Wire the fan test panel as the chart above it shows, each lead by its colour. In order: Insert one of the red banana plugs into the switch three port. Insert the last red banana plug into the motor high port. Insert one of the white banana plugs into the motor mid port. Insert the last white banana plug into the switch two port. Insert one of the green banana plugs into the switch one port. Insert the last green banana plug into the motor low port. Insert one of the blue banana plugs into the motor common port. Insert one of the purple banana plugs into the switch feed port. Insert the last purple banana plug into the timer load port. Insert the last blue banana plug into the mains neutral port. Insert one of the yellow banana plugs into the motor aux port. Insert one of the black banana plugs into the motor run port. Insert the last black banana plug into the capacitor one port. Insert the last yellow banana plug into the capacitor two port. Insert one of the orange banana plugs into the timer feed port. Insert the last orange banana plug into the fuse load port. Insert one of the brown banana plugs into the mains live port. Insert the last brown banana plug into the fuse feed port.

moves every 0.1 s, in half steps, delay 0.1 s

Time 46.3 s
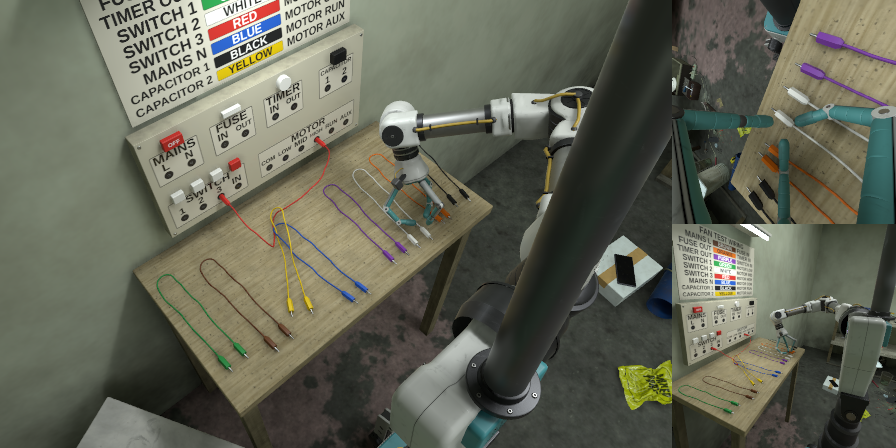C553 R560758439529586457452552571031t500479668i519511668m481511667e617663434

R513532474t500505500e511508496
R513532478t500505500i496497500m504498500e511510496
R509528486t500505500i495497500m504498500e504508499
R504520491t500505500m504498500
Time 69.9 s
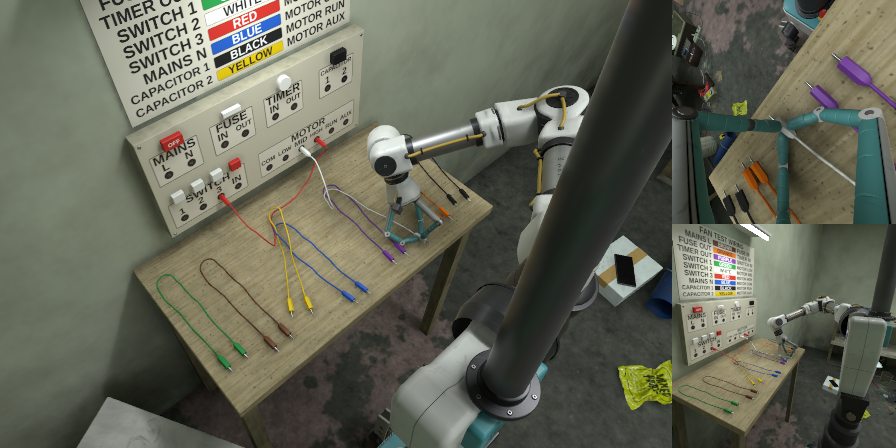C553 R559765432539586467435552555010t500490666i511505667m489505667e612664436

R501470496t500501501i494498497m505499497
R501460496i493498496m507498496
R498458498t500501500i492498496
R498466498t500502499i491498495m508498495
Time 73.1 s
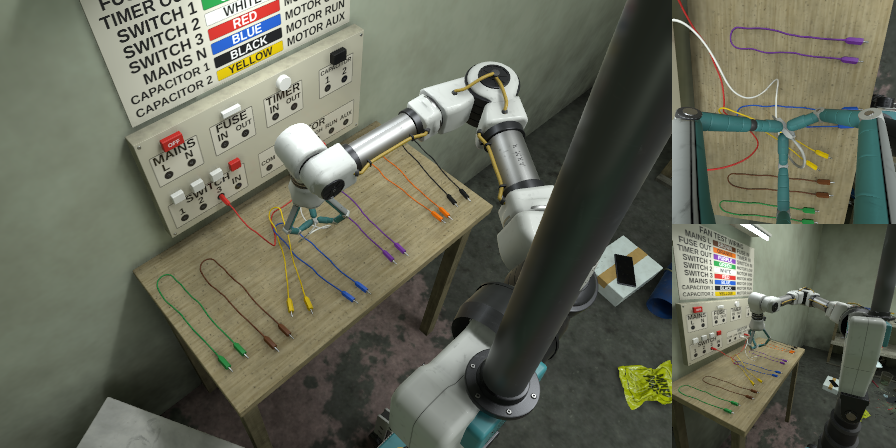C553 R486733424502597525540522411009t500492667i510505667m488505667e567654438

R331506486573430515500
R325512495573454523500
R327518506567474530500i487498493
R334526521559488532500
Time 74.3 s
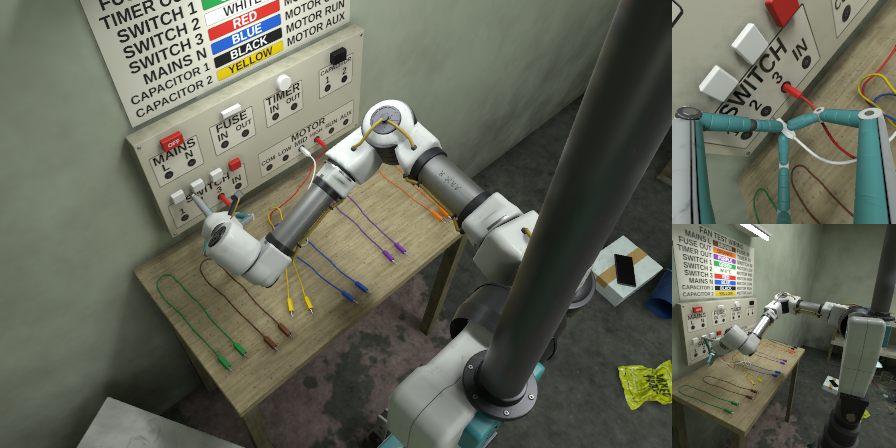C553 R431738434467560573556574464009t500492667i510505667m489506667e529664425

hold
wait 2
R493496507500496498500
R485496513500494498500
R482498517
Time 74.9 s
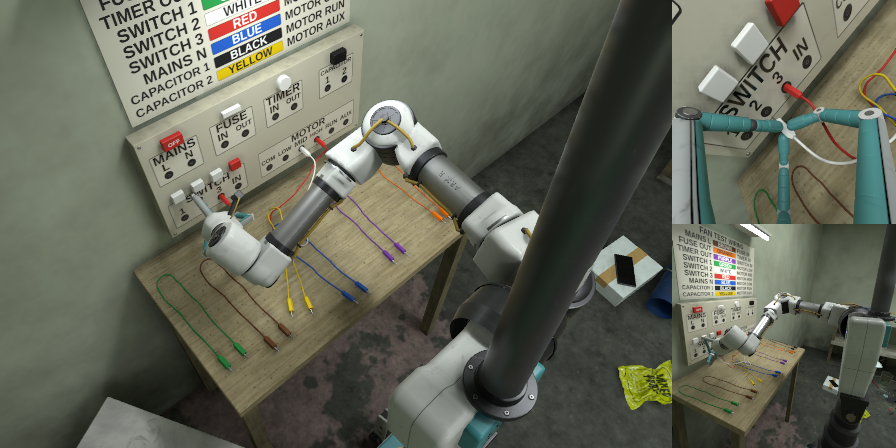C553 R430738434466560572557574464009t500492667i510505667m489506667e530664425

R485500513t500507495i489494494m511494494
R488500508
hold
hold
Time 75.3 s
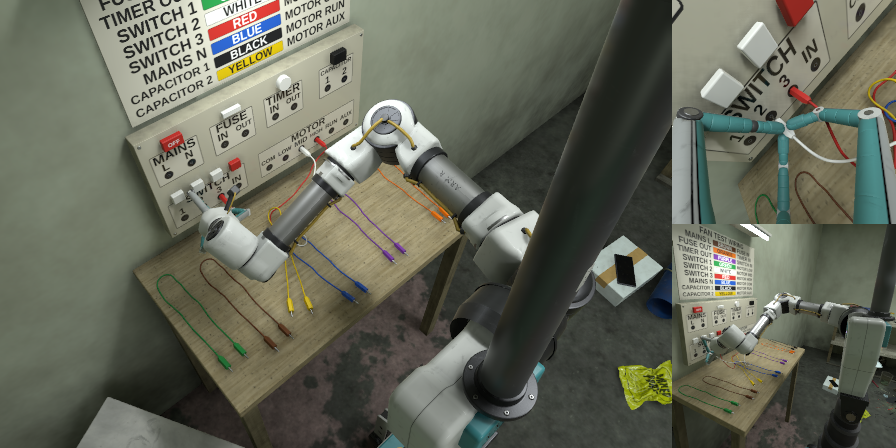C553 R428739437465560572558574465006t500495663i510504667m489505667e529664425

R500498502t500503499
R500496500502498502500
R498494500507496506500
R498494500516494513500
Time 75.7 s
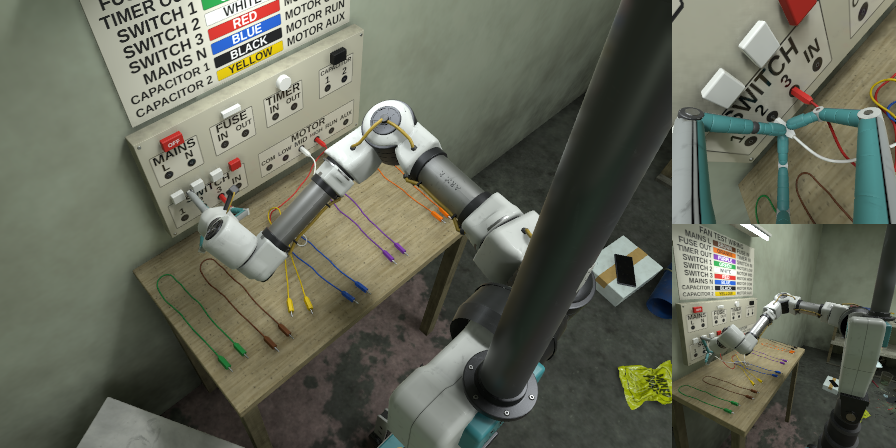C553 R428738437465560572557574466005t500497662i511504668m489505667e530664425

R498494500527490520500e504514503
R498496500532488525500
R498496498533486527500
R498498498524490521500m512495494
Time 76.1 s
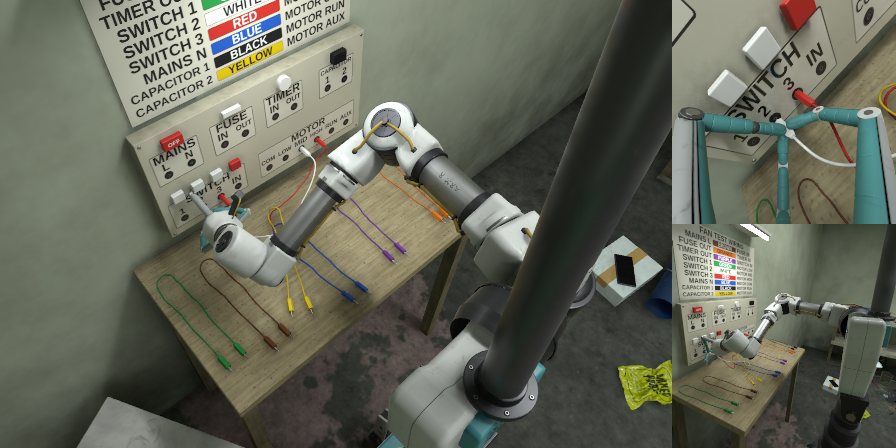C553 R427737438458549576552582476005t500497663i511504668m489505667e530666425

hold
hold
hold
hold
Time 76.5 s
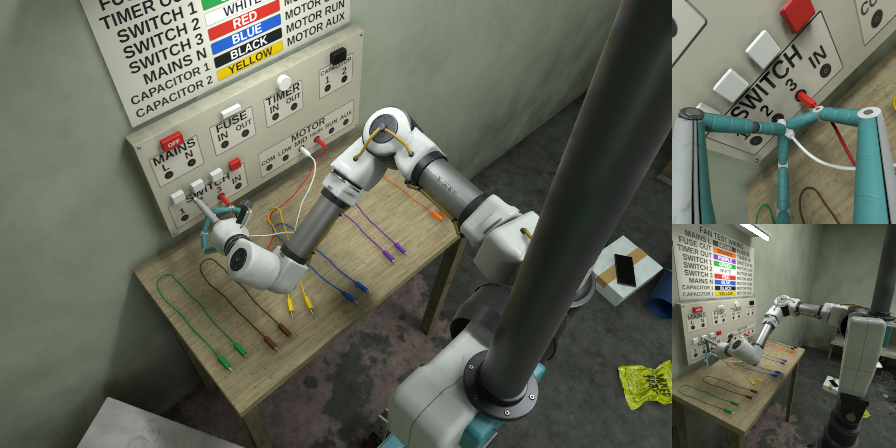C553 R427736437450537579545588487005t500496663i511504668m489505667e530668425

hold
hold
R496494497t500504498i486495492m513494493
Rt500505498i484494491m515493492
R494492501
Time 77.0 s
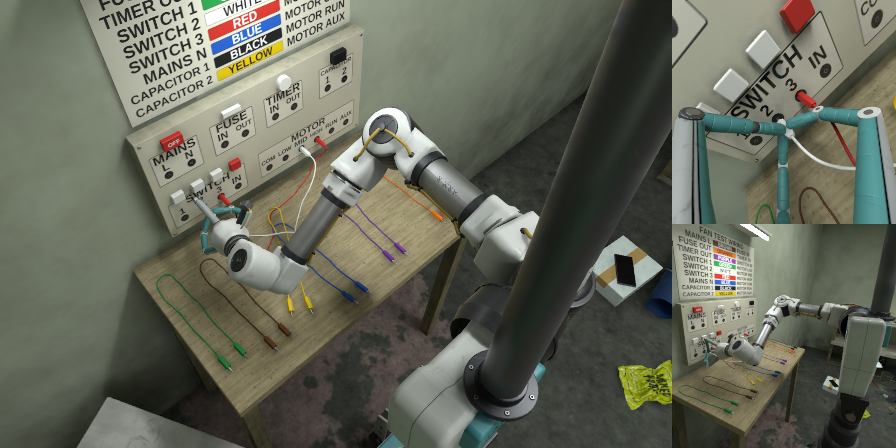C553 R427736437450537579545588487005t500497663i511504668m489505667e530669425

R493494503i484493491
R491496506t500505497
R490496510m516492491
R489496514
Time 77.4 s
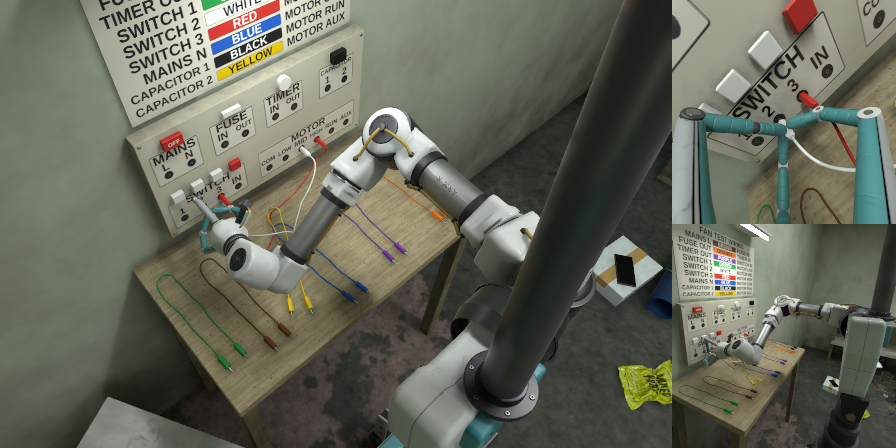C553 R426736438450537579545588487005t500498662i511504668m489505667e530668425

R489496516
R487496514
R487496514
R487498512
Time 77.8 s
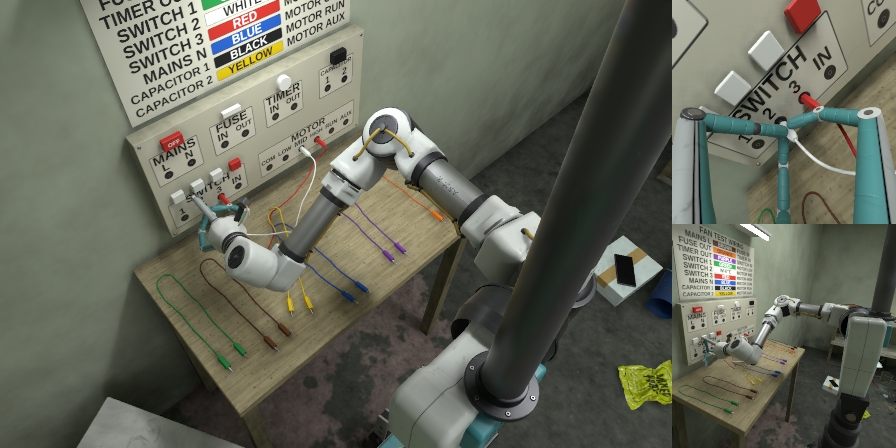C553 R425736439450537579545588487004t500499661i511504668m489506668e530668425

R490500510
R491500513
R491498513
hold
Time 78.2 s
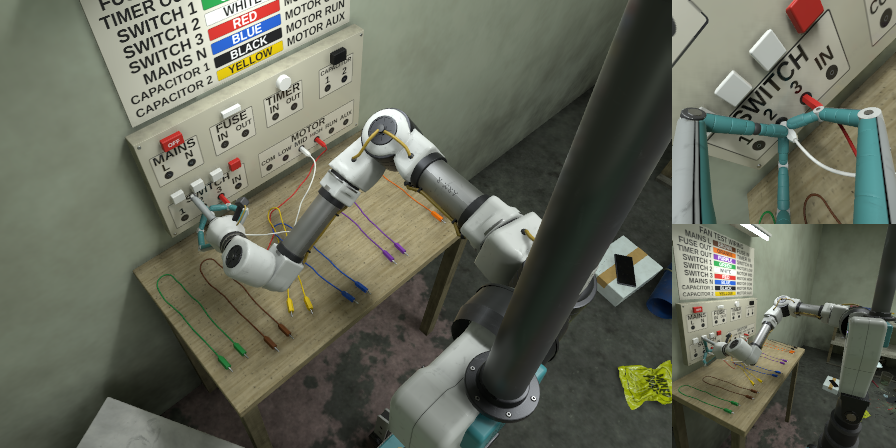C553 R425736439451537579545588487004t500499661i511504668m489505668e530669425

hold
R491498513
R494498511t500502501
R499498506t500497503i489495493m511495494
R504498499504496503500t500490505i497500497m503499497
R510498492512490511500t500485506i503503499m498503500e520522512
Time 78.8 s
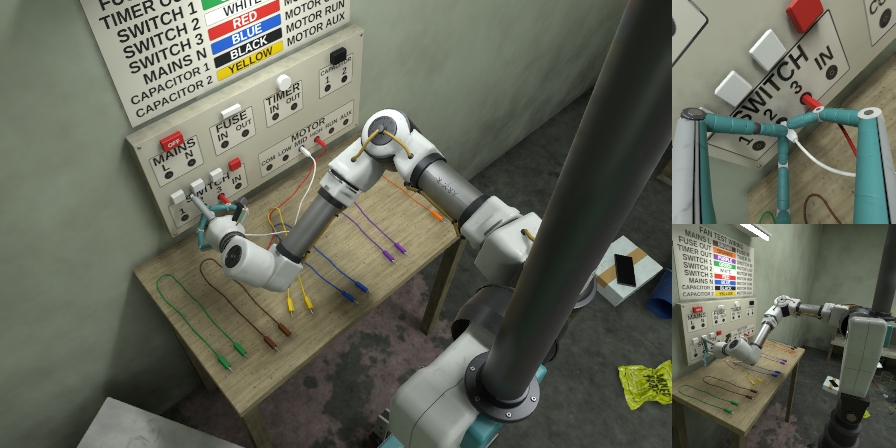C553 R425736439451537579545588487006t500495664i511504668m488505667e530669425

R515500485521486517500t500487504i504504500m497504500e527548516
R523504478528482524500t500494502i504504501e535572517
R525506477531482527500i504505501e538586514
R525508479531482529500i504505501e539590510
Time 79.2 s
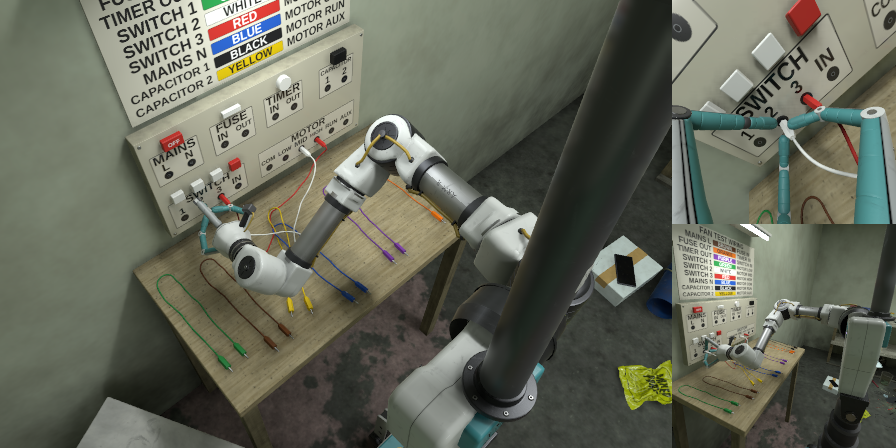C553 R426735438444525579538592499018t500483668i512505667m486508668e532674426

R518508483529484526500i504505501e534584505
R513506488522488521500i504504502
hold
Ri502503501
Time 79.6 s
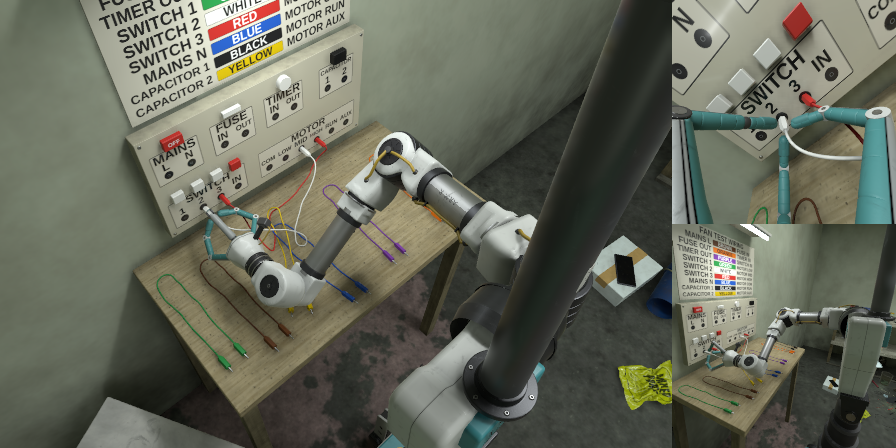C553 R428735435435505576525596515021t500483668i516509668m485509668e538687428

hold
Ri500502501
hold
Ri499500500
Rt500502500i499499500m501499500
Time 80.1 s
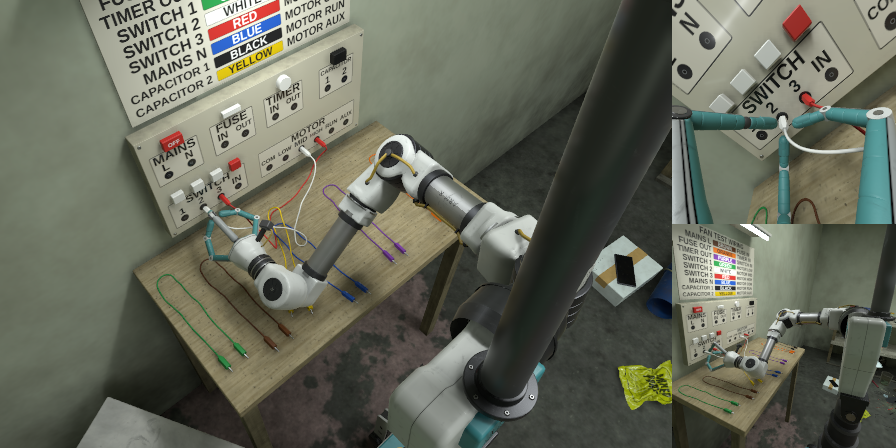C553 R428735435435504576524596516022t500483668i515510668m485509668e538688428

R498500498t500505500i496497499m504497500e506508501
Rt500505500i496497500e510516502
Rt500505500i496497500m504498500
R496498497t500505500i496497500m505498500e514522501
R496496499t500505500i496497500m504498500e512518500
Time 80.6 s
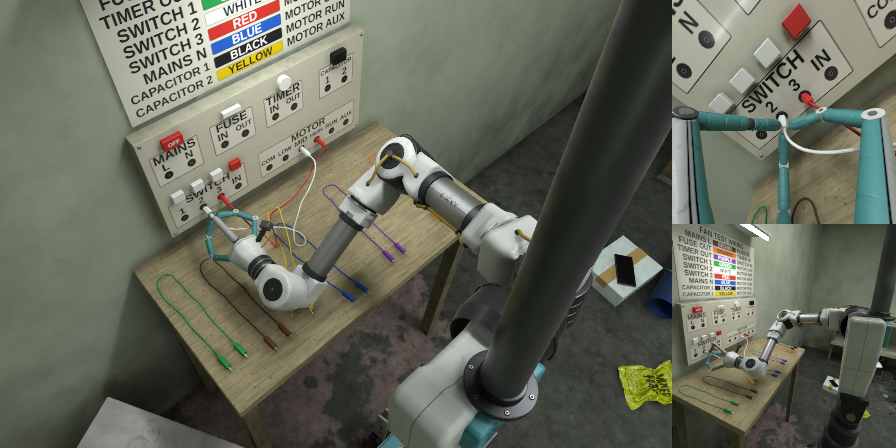C553 R428735435435504576524596516011t500489668i511507668m489506668e539689428

R494496501t500505500i496497500m504497500
R493496505t500505500i496497500m501499500
R490496510t500503498i496498498m504498498
R489496516t500504497i494496497m506496497
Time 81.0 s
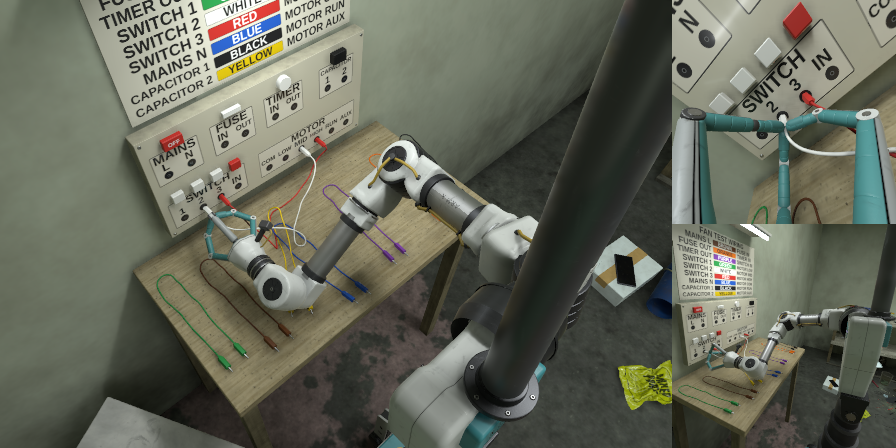C553 R428735435435504576524596516003t500494668i508505668m493505668e540692427

R490496520t500504497
R490496518i493496497
R486494518
R485494513
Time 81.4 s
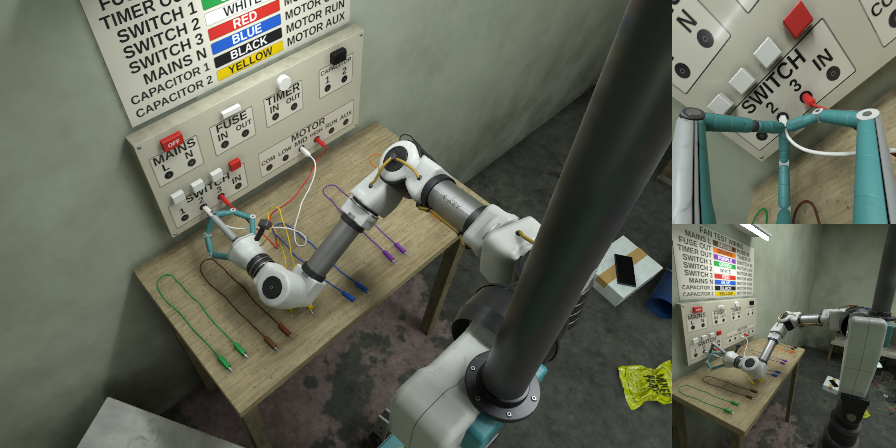C553 R427735436435504576524596516004t500495666i509505667m492505667e540692428

R483496511
R487498512
R489500514
R493500515
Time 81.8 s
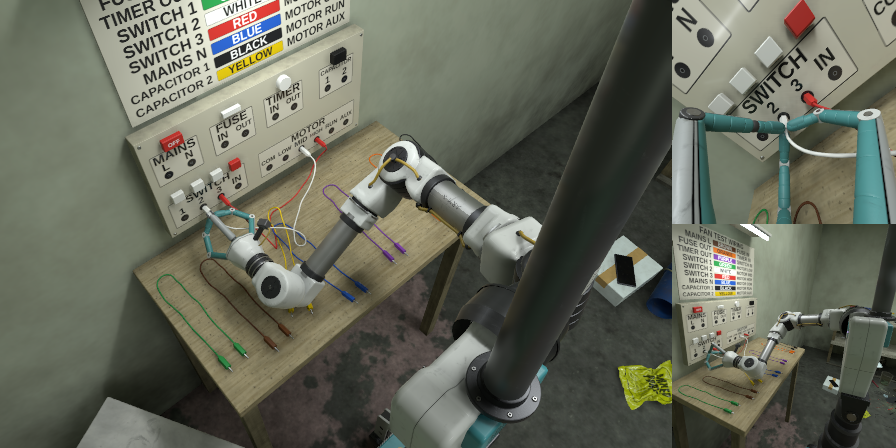C553 R427735436435504576524596516004t500495666i509506667m492505667e540692427

R493500515
hold
hold
R497496505
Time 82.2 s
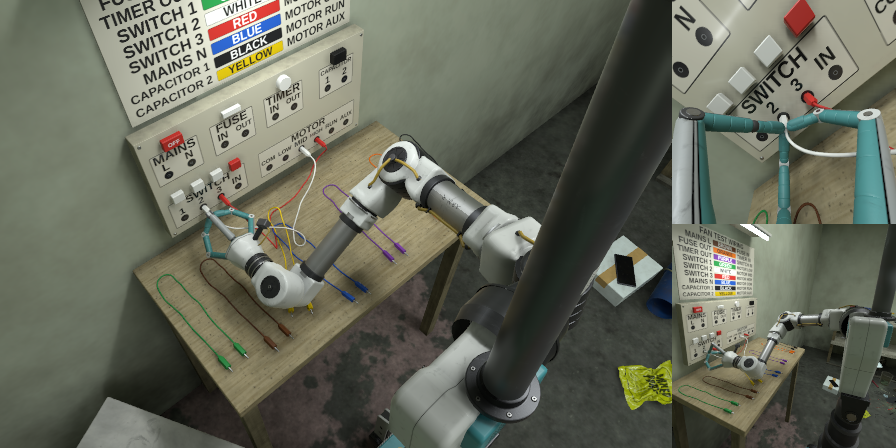C553 R426735436435504576524596516004t500495666i509506667m492505667e540692427

R500494498
R500494500
R497494504
R492494509
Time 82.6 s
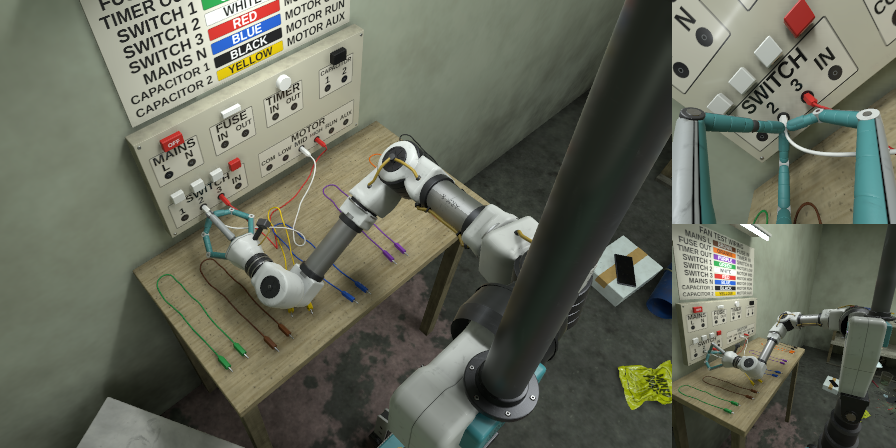C553 R427735436435504576524596516004t500495667i509506668m492505668e540692427

R487494514
R487494516
R489492516
R492494519
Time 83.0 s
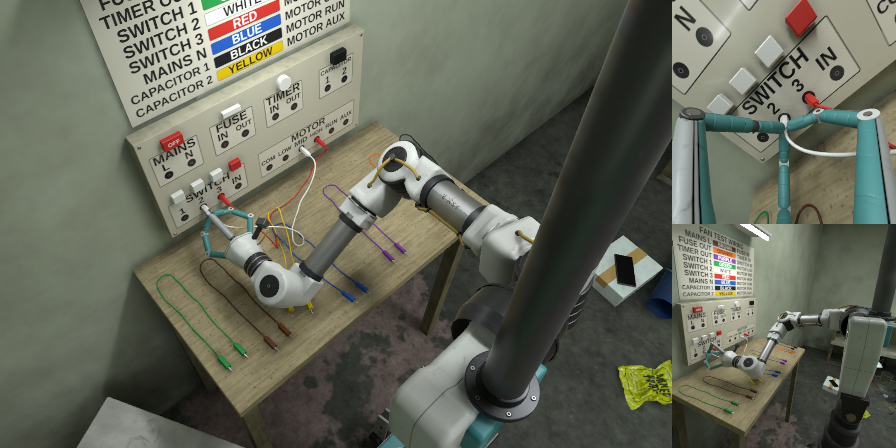C553 R426735436435504576524596516004t500495666i509506667m492505667e539692427

R492496521
R490498520
R490500518
R488500518
hold
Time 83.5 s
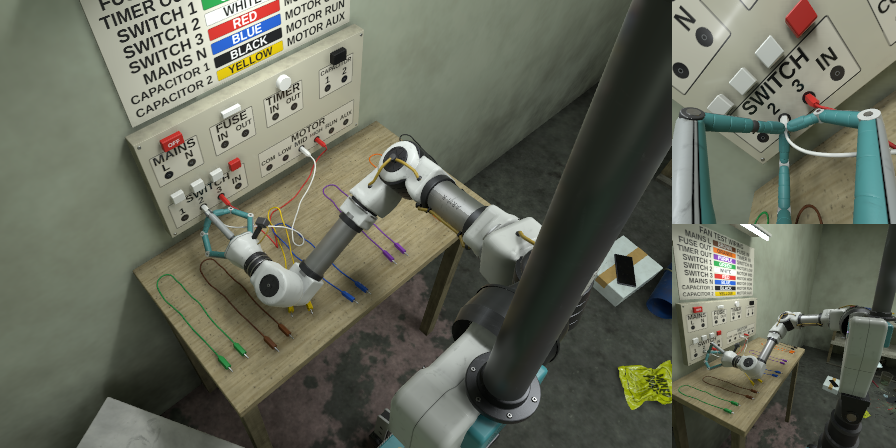C553 R426735437435504576524596516004t500495666i509506667m491505667e540692427

hold
R490500518
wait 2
R493500513t500502500i495496498m506497498
R498500508t500495501i501500500m499500500
R501500504t500486502i508504501m492505501
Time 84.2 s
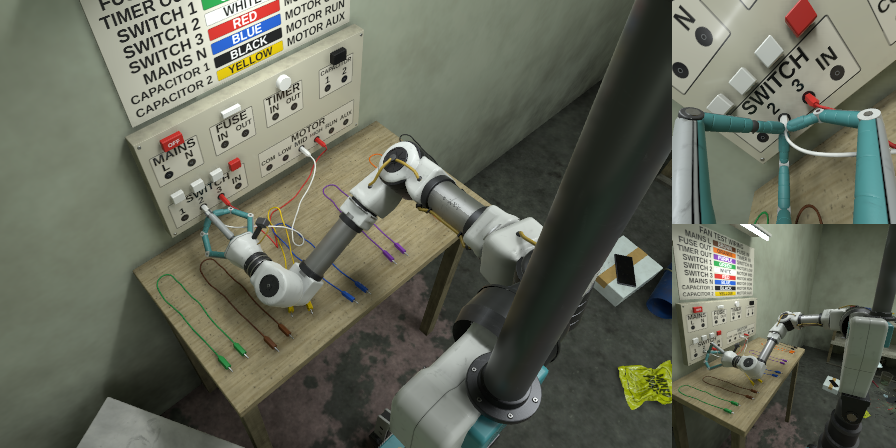C553 R426735437435504576524596516004t500494666i509506667m492505667e540692427

R504498501t500484502i511506501m489507501
Rt500488501i511507501m490506501
R509494487t500496500i508505501m495502500
R520488473i506503501m499500500e505492505
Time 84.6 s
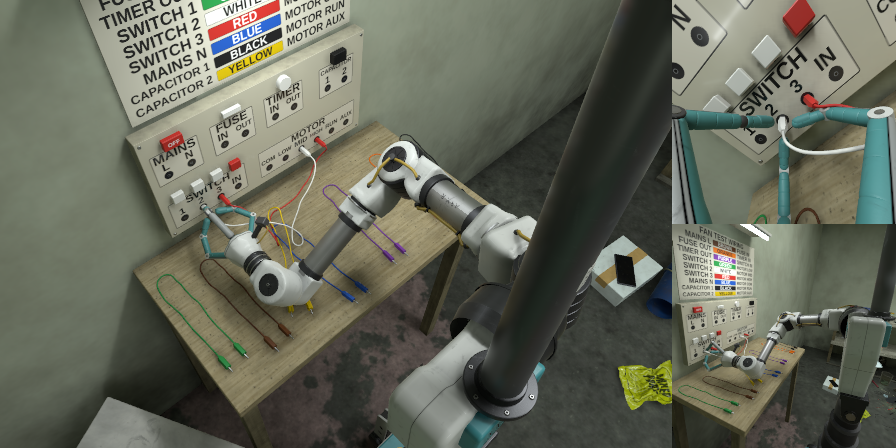C553 R426735437435504576524596516032t500477668i519511667m481511668e540692428

R536478452500498500500e509490508
R556464417493496496500i502501500e516484513
R569454390479492492500e525482517
R574446366455486483500i499499500e541470527
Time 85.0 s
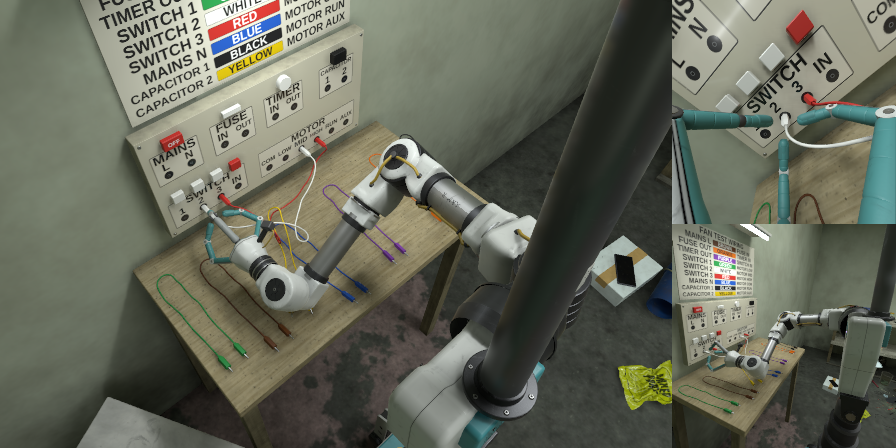C553 R432732430434506575525596515035t500477668i523513668m480511668e542690429

R572446356432478472500i497498500e558458534
R562452354413474464500e566446538
R551460359402472460500i498499500
R538472373393486464500
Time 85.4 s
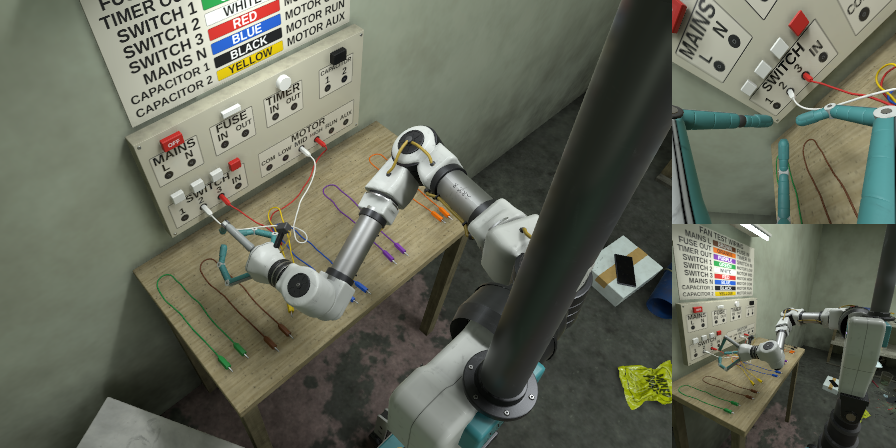C553 R442727408430540560538591484033t500477668i520512668m480511668e550683434

R527480389389502471500
R517488406389524475500
R511496418391542476500
R506500430398556471500
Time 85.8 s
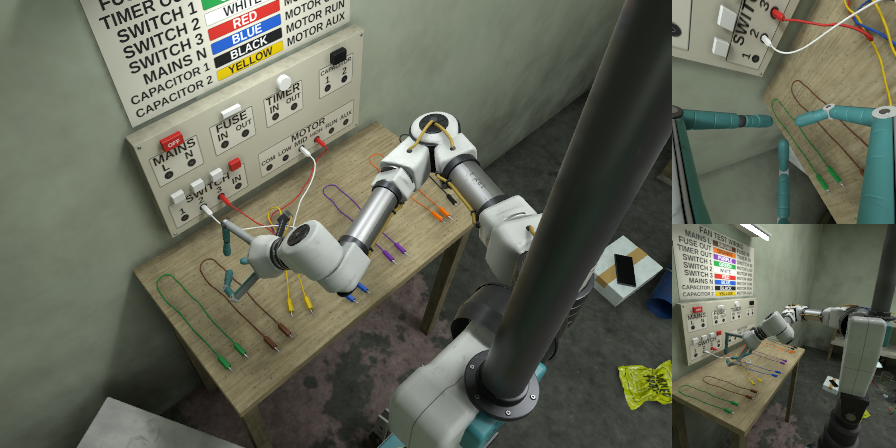C553 R447727390439575526549561438033t500477668i520512668m480511668e553680435

R501502435405566466500
R500506441414574462500e458508483
R497508442421580457500
R497510446430586453500
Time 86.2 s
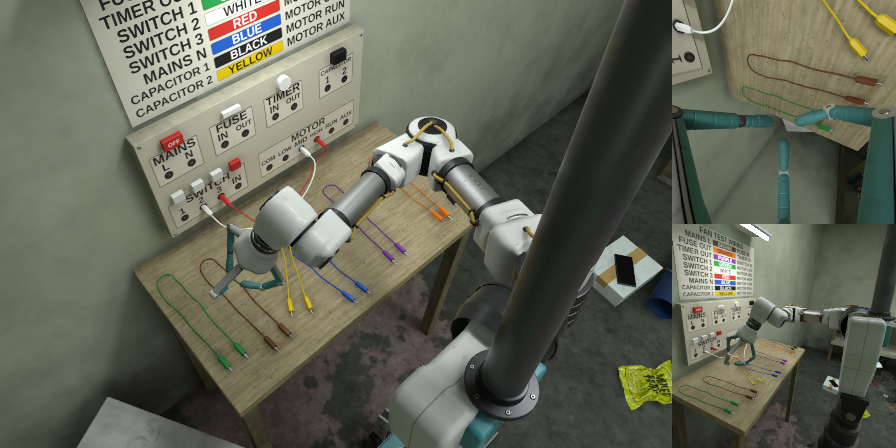C553 R448728380456590504531519407033t500477668i520512668m480511668e549682434

R494512448437590448500
R492514451446592444500
R491518453455594440500
R491520455464596438500
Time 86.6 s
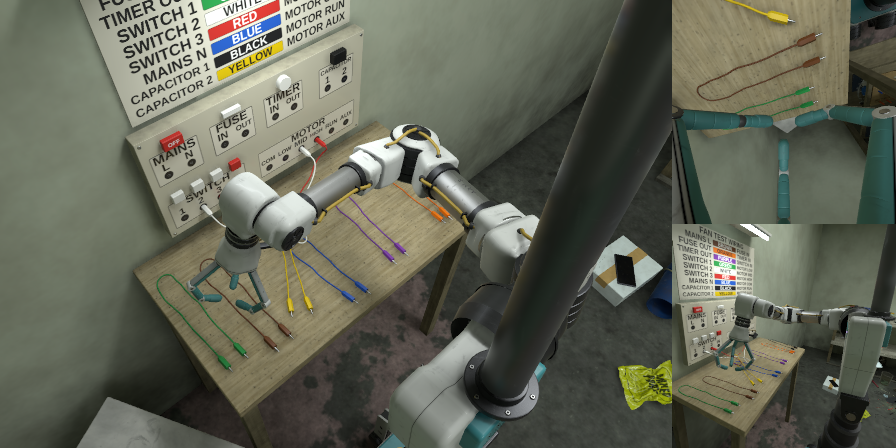C553 R449731370480597483477479405033t500477668i520512668m480511668e537683428

R490522457472598435500
R490522459479598432500e432494455
R488526461488598430500e432490453
R487528463496598428500
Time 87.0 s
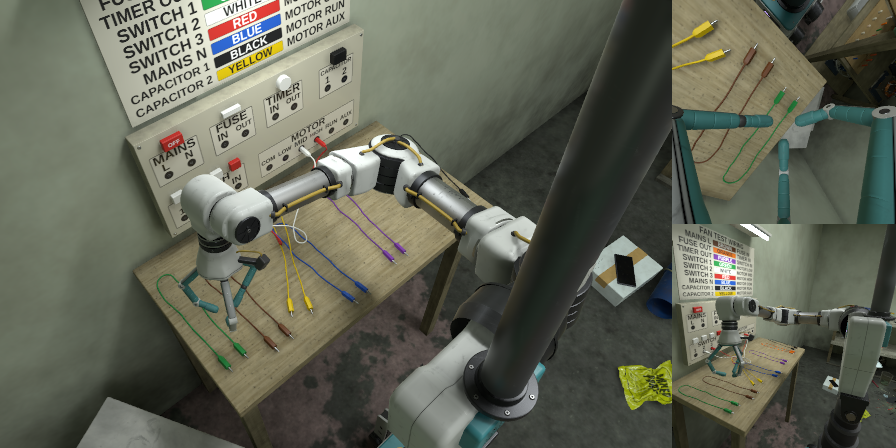C553 R449735364500596473432480429033t500477668i520512668m480511668e529684423

R487530463503596427500
R486534467510596429500
R486536469516596430500
R486544471524596433500
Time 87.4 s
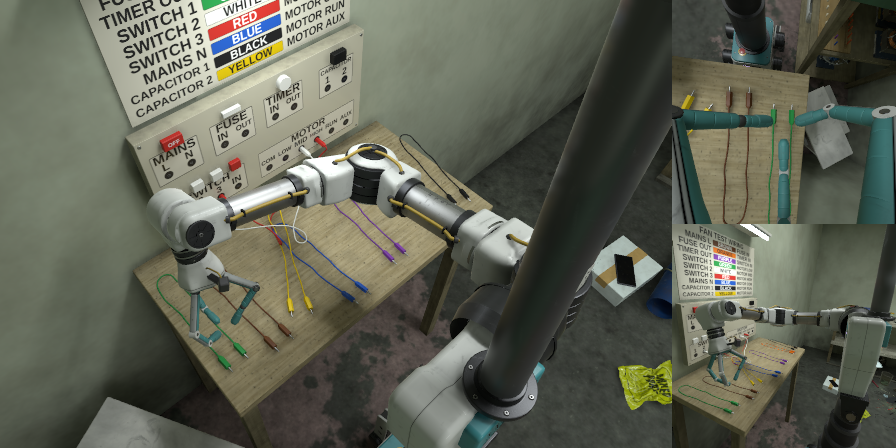C553 R448740357524591466404518480033t500477668i520512668m480511668e516682412

R485550472529598437500
R484558476534596444500e461502453
R483564482536592452500
R486568491532574466500
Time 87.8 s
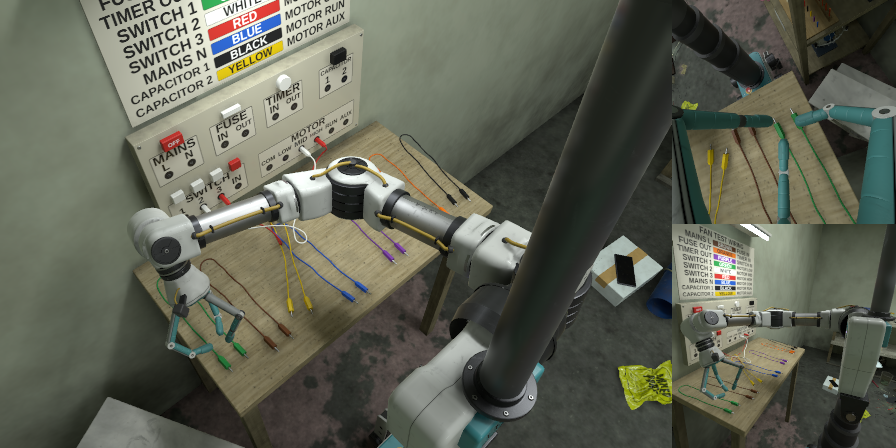C553 R446748353536586463419548533033t500477668i520512668m480511668e509683405

R486564497523554476500
R492548500515532487500
R494528501507518493500
hold
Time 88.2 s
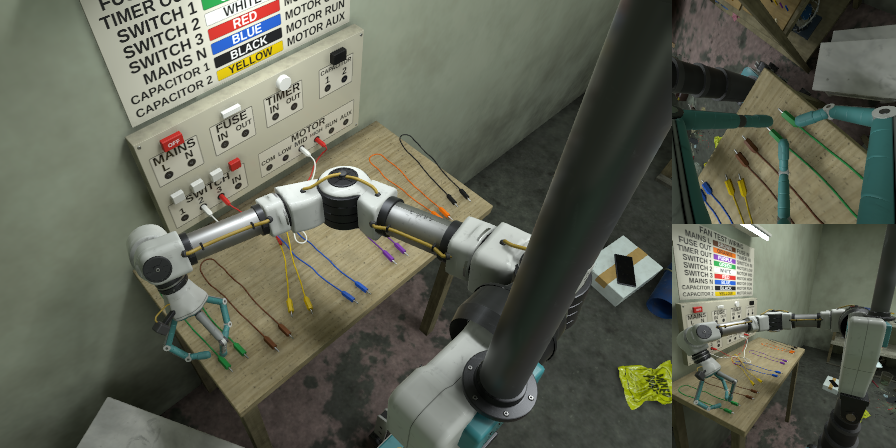C553 R444757353537585463439552560033t500477668i520512668m480511668e507685402

hold
R500500498
hold
hold
hold
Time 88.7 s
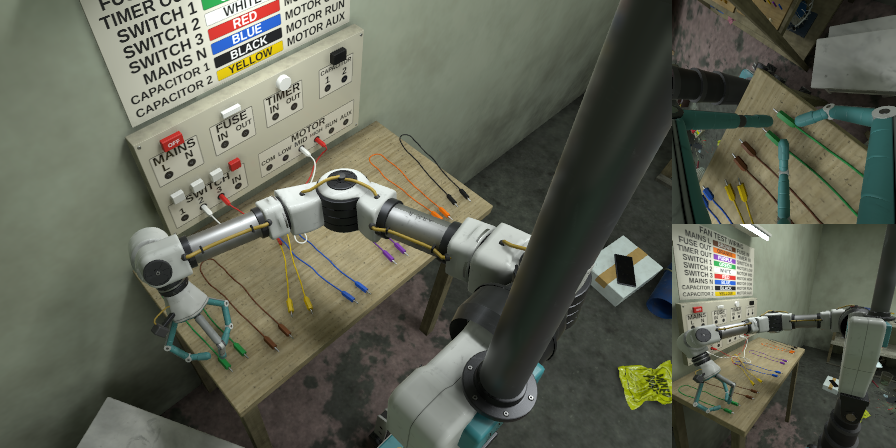C553 R444758353536585463441552562033t500477668i520511668m480511668e507685402

R506512491t500503500i497499500m503499500
R511526484500498502500t500505500i495497500m505498500
R514536480t500505500m505498500
R512534482t500505500i496497500m504497500
R509528487502498500500t500505500i496497500m504497500
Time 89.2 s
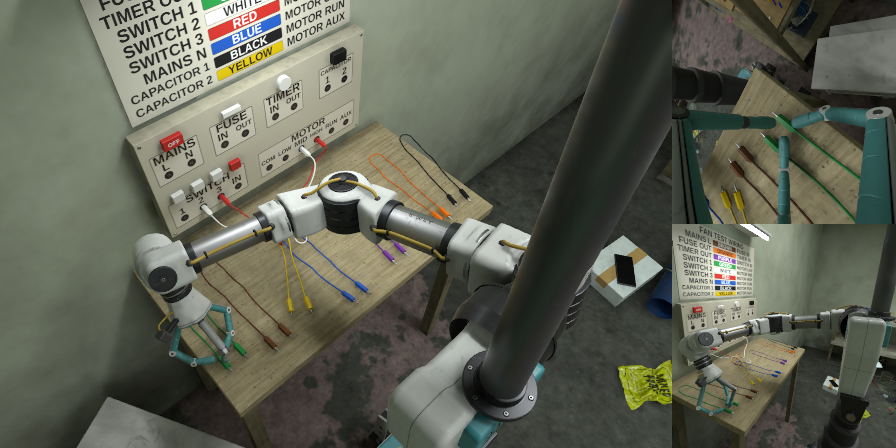C553 R446763351536586463440552561021t500483668i515508668m486509668e508688402

R506520493t500505500i496498500m504497500
R501512496t500505500i495498500m504498500
R501508496t500505500i495498500m504498500
Rt500501500i500501500m501500500
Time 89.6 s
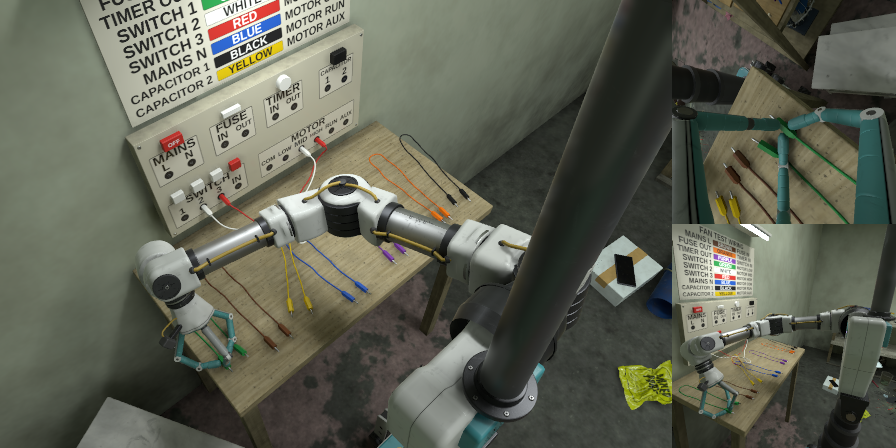C553 R446764350536586464439551561012t500488668i511506668m489505668e508689402

Rt500504498i496498498m505498498
Rt500505498i494497497m506498497
Rt500505498i494497497
hold
hold
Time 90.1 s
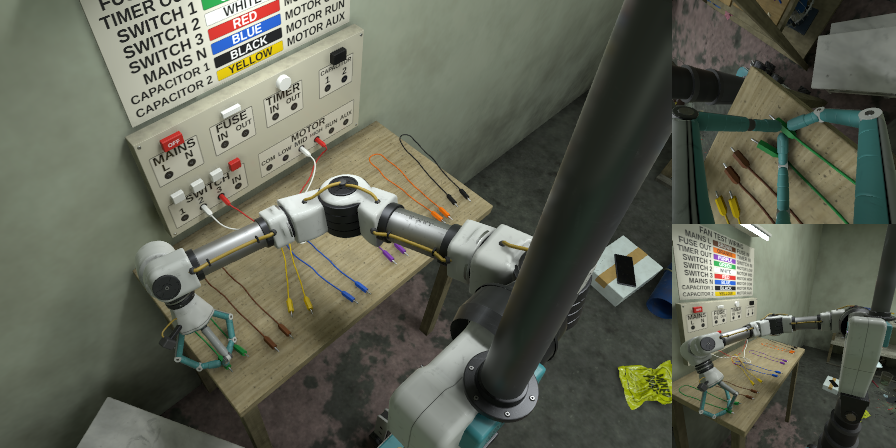C553 R446765350536586464439551561010t500490665i511505667m489505667e508689401

R501500496
R501494496
R501482496
R501472496i494497496m507497496
R500460498t500503499i492497496m508497496e500478508
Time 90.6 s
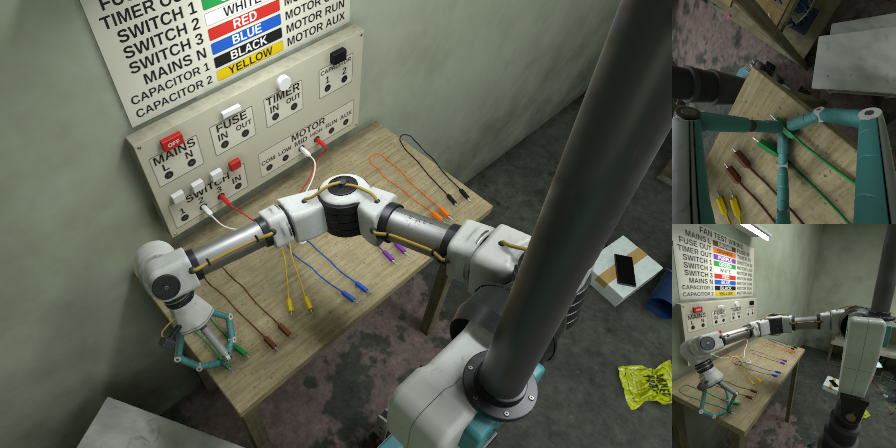C553 R446763350536586464440551561008t500493665i511505667m489504668e508689402

R502458498i491497496m509497496e500474508
R500466498i492497496
hold
hold
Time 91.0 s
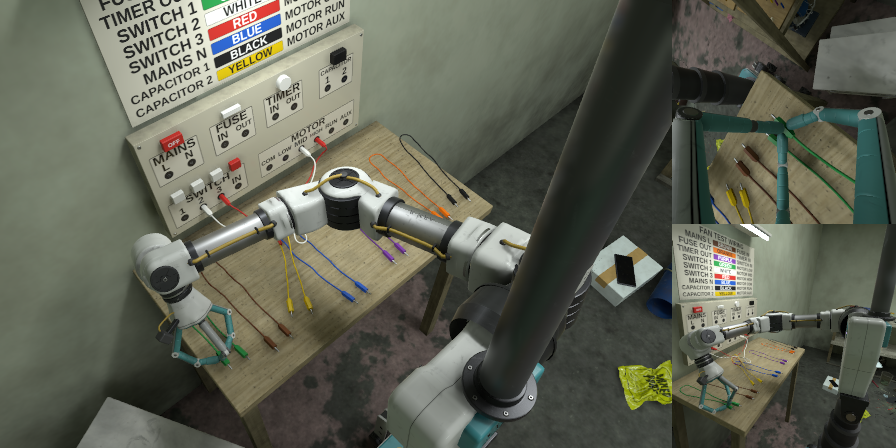C553 R446758350536586464439551561007t500494665i511504668m489504668e508686403

hold
R500498498
hold
hold
Ri491497495
R500500498
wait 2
R505478497495490505500
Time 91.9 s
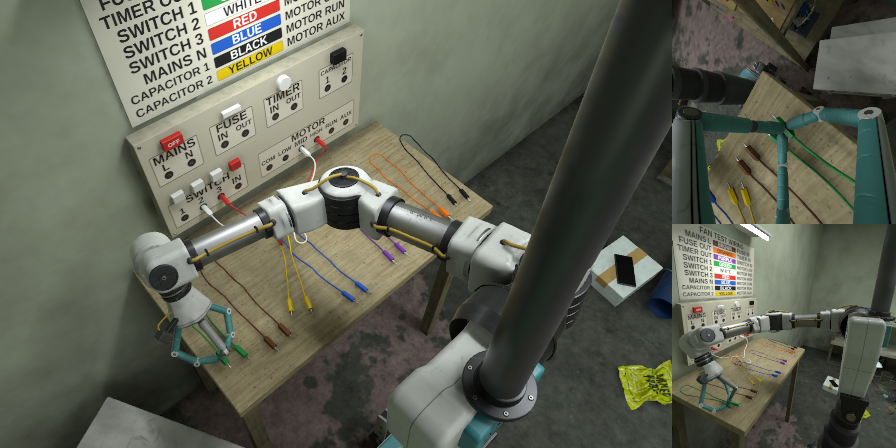C553 R446758350536586464440551561007t500494664i511504668m489504668e508685403

R509456498489476512500
R511436504484452527500
R510432510481430543500
R508436520481412553500
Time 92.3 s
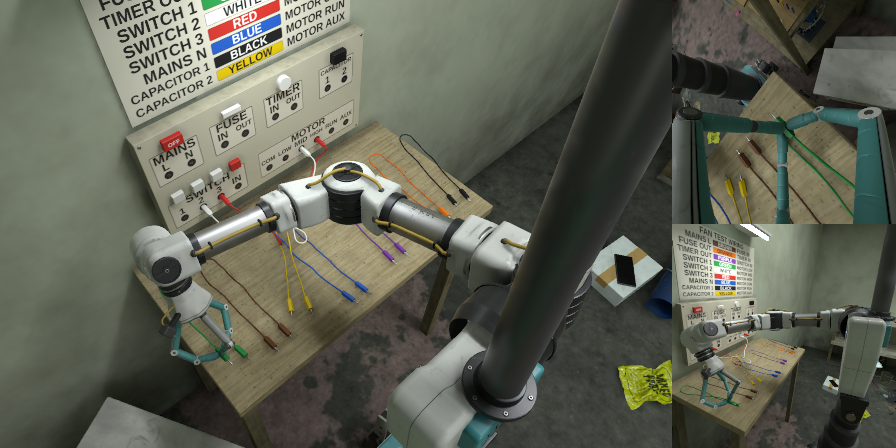C553 R447752351534587464428549549007t500494664i511504668m489504668e509684405

R507442526484402560500m509498495e538482544
R506450532488396561500m509497495e536484542
R503456533492392560500e539486541
R501462537499390557500m509498495e536488536
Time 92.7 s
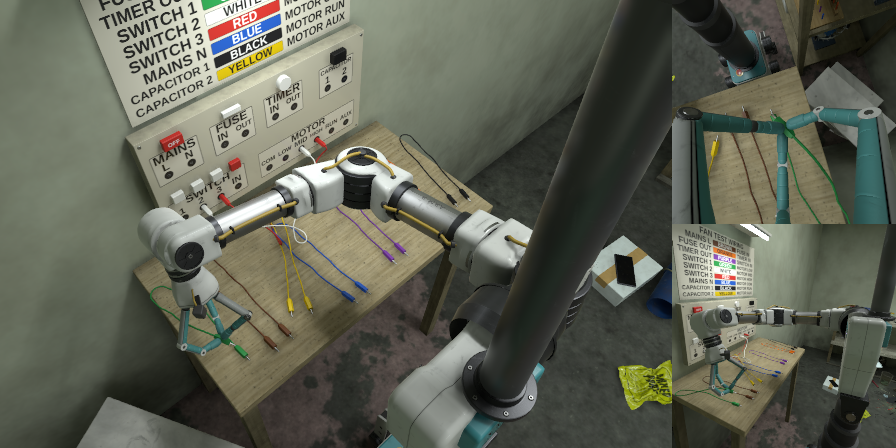C553 R447743356520594472402519493007t500494664i511504668m489504668e517680414

R500466539505388554500e536486534
R498470540510388549500e534482532
R497472542517386546500i491498495
R495474544522386541500
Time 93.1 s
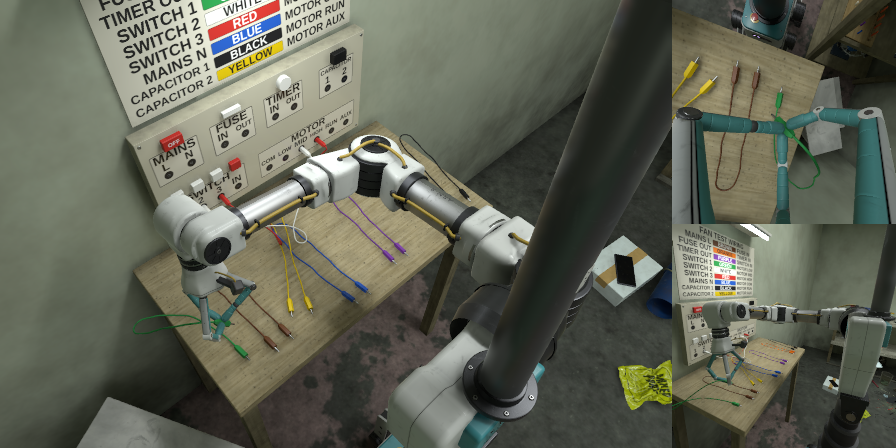C553 R446739363508598483417497444007t500494664i511504668m489504668e521679418

R495476546529386539500
R492478547534386532500
R492482551541386527500
R489484553549388520500e523464519
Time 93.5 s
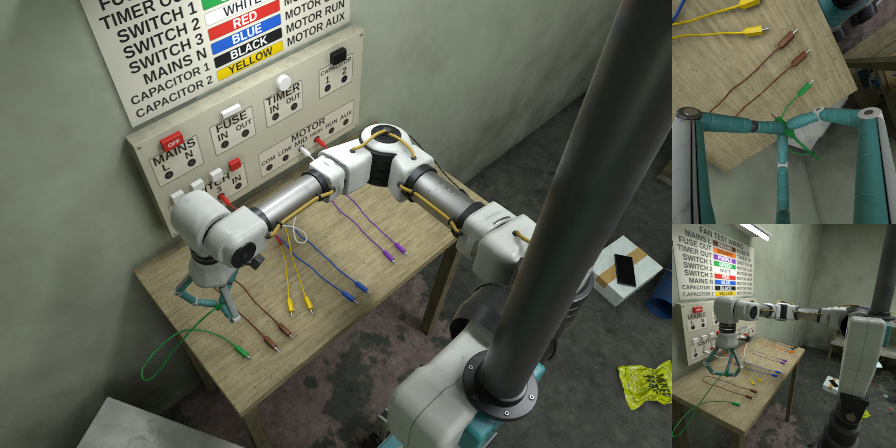C553 R444735373491600500472498404007t500494664i511504668m489504668e526674422

R488486557554390515500i490497495m510497494e521460517
R484486560562392508500t500502499i489496494m511497493e518454514
R483490566567396503500t500503499i488496493m512496493e513454509
R477494575575402495500
